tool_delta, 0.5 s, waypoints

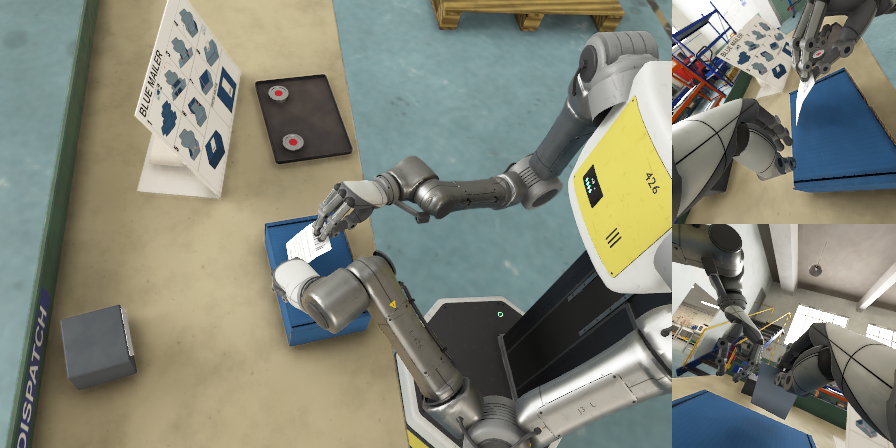R 85 961 589, -66 54 -53, -55 -82 -15, 0, tips 18 45 133, 25 57 135, 7 56 135, -11 46 60. L 42 1002 469, 0 100 1, 57 0 -82, 18, tips 16 -34 134, 25 -67 135, 7 -68 135, -11 -43 72. Base. Camera 1141, 10 84 54, 99 -11 0

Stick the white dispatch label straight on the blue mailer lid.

R497499496500500501500t499518493i498491496m499491495r500499502 L504497498500500500501t500500500i500500500m500501500r500500500
